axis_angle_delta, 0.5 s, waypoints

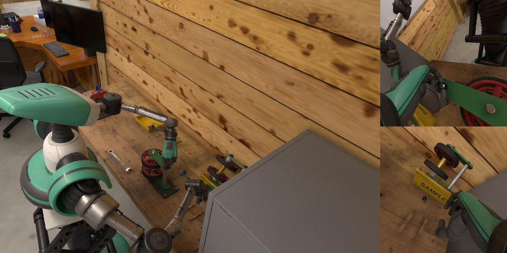R 542 -220 121, -2 1 -100, 98 18 -2, 17, tips 17 25 107, 17 69 108, 6 44 74, -10 40 66, -21 39 60. L 451 23 175, 0 1 -100, 52 85 1, 5, tips 16 -34 106, 18 -64 107, 7 -44 68, -10 -40 60, -21 -40 54. Base. Camera 6 -877 1218, 42 67 -62, 87 -49 7

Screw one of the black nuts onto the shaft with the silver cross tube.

right position: 0.0 0.0 0.0; gripper: 1.7; thumb: 0.0 0.0 0.0; index: -0.1 0.0 0.0; middle: 0.1 0.0 0.0; ring: 0.0 0.0 -0.1; little: 0.1 0.0 -0.1
left position: -0.3 0.5 -0.1; rotation: 0.00 0.00 -1.00 19.0; gripper: 0.0; thumb: 0.5 -2.2 -1.5; index: 0.4 2.3 -1.5; middle: 0.0 -0.1 -0.4; ring: 0.0 -0.1 -0.3; little: 0.0 -0.1 -0.3
base: 0.0 0.0 0.0
